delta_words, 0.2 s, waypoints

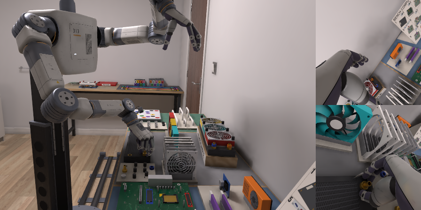R -44 452 998, 0 100 -1, 86 -1 -52, 24, tips 15 27 124, 24 66 126, 6 66 125, -10 41 62, -21 39 56. L 81 -16 882, 0 100 0, -92 0 39, 96, tips 15 12 123, 21 -106 124, 4 -106 125, -13 -107 122, -28 -104 102. Base. Camera 1299, 1 22 97, 100 -3 0

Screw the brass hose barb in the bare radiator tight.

R right 0 tipaway 1 ccw 23 close 1t500501500i500500500m500500500r500499503l500500502 L right 0 B500500500
